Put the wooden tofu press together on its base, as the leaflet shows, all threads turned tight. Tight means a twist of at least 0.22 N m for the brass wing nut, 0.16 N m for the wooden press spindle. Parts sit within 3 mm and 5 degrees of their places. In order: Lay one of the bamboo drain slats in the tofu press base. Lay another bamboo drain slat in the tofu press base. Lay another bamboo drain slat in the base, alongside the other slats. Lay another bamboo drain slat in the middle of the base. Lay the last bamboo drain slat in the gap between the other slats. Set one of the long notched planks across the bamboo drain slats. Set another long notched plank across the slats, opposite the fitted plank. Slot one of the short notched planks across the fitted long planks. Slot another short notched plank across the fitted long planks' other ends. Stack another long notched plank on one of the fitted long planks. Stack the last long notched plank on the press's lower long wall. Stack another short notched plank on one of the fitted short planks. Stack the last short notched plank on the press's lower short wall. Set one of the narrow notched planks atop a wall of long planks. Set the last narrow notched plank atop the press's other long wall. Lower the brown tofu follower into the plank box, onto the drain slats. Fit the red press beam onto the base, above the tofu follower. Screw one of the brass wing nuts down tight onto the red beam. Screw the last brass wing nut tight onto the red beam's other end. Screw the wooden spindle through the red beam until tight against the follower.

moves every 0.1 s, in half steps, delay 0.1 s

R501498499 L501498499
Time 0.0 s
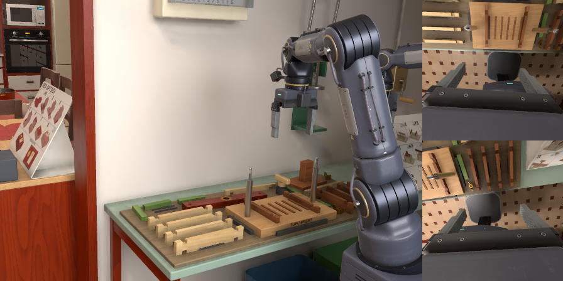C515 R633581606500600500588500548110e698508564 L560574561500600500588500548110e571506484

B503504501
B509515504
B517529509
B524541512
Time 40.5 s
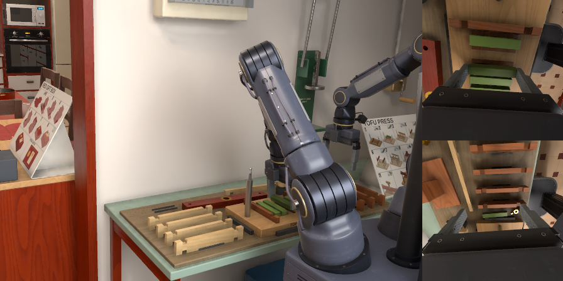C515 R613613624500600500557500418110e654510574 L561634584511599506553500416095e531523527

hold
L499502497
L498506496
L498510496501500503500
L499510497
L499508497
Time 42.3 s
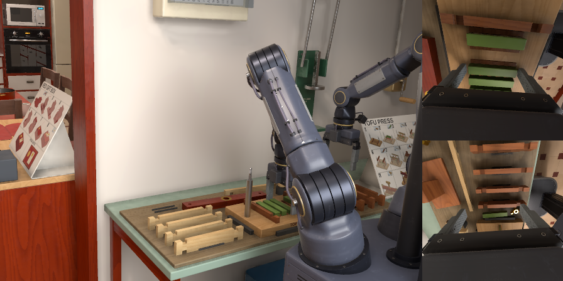C515 R613613624500600500557500418110e654510574 L560638584499600500553500415106e536525533

hold
R486510489 L501478498
R469522478 L499452497
R444540462 L498418496
R429556452 L493396496500500500495
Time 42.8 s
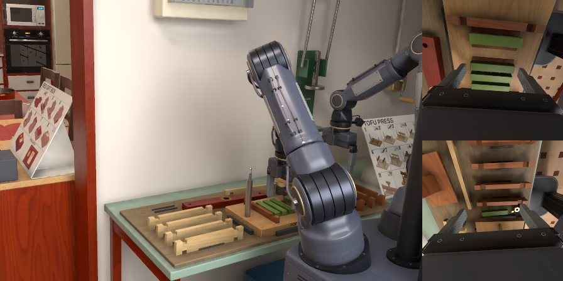C515 R607618620500600500557500418110e650511575 L560629584499600500553500415106e536521528

R430572453 L480382490
R447580464 L464384482500500500485
R469570478 L440398471
R488552490 L418416462500500500473
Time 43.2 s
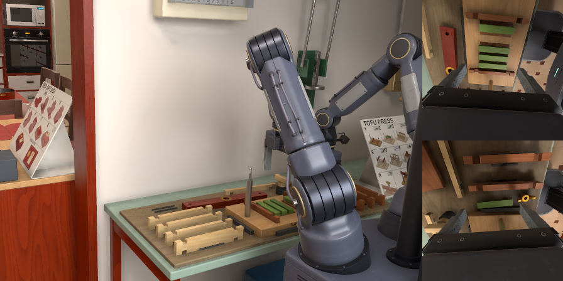C515 R595635613500600500557500418110e637516582 L551604580499600501553501415086e533514512

R497524498 L399444454498500499500
L387466450498500499486
R501498498 L382486446
L379494444499500502487
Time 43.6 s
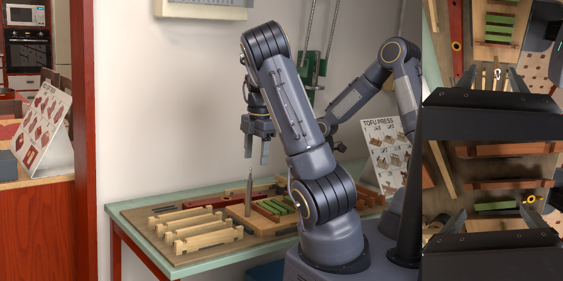C515 R595637613500600500557500418110e635517583 L530597571500600500553500415065e529511497

L381500445
L378508446500500500488
L385528450
L389550451500500500493
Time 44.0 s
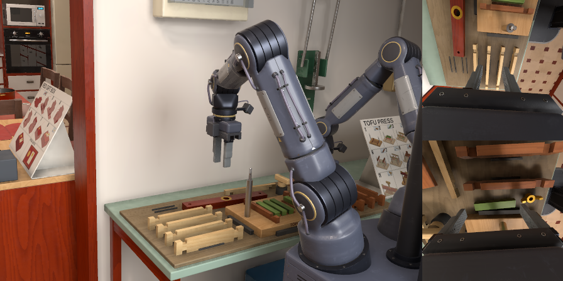C515 R595637612500600500557500418110e635517583 L506600560501600500553500415040e525512490

L408582458
L432606469
L461620480
L481620488
